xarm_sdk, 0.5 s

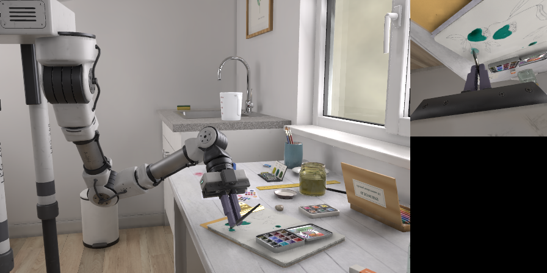R 623 -87 43, 17 -65 -74, 97 25 0, 6. Base. Camera 482 -921 367, 9 99 -15, 100 -9 -1
arm.set_servo_cartesian([622.6, -86.6, 43.3, -179.8, 41.9, 104.8])
arm.set_gripper_position(49)
base.move(0.0, 0.0, 0.0)

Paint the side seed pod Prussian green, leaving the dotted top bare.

arm.set_servo_cartesian([620.0, -93.8, 41.7, -179.6, 41.8, 105.1])
arm.set_gripper_position(2)
base.move(-0.1, 0.0, 0.0)
